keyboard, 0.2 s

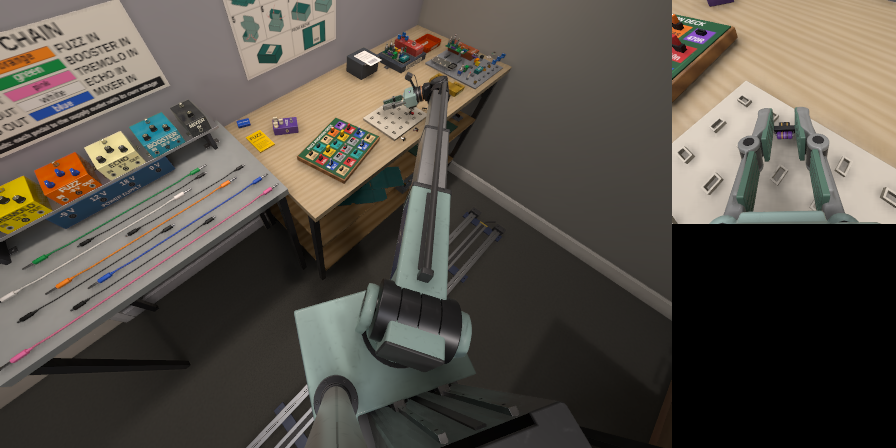R 235 739 1046, -89 44 14, 15 0 99, 20. Base. Camera 790, 0 87 49, 100 0 0

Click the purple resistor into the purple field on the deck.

> a13 r7 s5 k2 e1 l7 x20
